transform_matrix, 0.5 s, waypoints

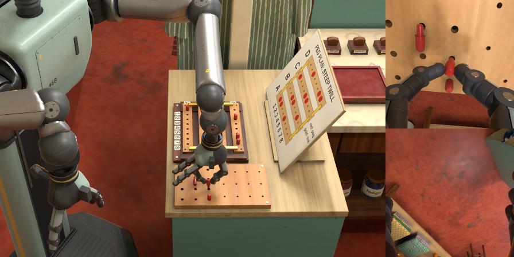R 421 -383 281, -1 0 -100, 0 100 0, 126, tips 0 -75 145, 23 74 147, 0 74 147, -23 74 147. L 549 70 41, -3 -1 -100, 89 46 -3, 9, tips 0 14 145, 23 -98 133, 0 -13 147, -23 -98 133. Base. Camera 1007 -999 1300, -32 67 -67, 90 44 1
right matrix: -1.000 -0.001 -0.005 0.421 -0.001 1.000 0.003 -0.383 0.005 0.003 -1.000 0.281; gripper: 0.126; thumb: 0.000 -0.075 0.145; index: 0.023 0.074 0.147; middle: 0.000 0.074 0.147; ring: -0.023 0.074 0.147
left matrix: -0.458 0.888 -0.031 0.549 0.889 0.458 -0.007 0.070 0.008 -0.031 -0.999 0.041; gripper: 0.009; thumb: 0.000 0.014 0.145; index: 0.023 -0.098 0.133; middle: 0.000 -0.013 0.147; ring: -0.023 -0.098 0.133
base: 0.000 0.000 0.000

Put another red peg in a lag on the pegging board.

right matrix: -1.000 -0.001 -0.004 0.421 -0.001 1.000 0.002 -0.382 0.004 0.002 -1.000 0.282
left matrix: -0.458 0.888 -0.032 0.487 0.889 0.458 -0.007 0.151 0.009 -0.032 -0.999 0.061; gripper: 0.000; thumb: 0.000 0.010 0.144; index: 0.023 -0.097 0.134; middle: 0.000 -0.007 0.145; ring: -0.023 -0.094 0.136
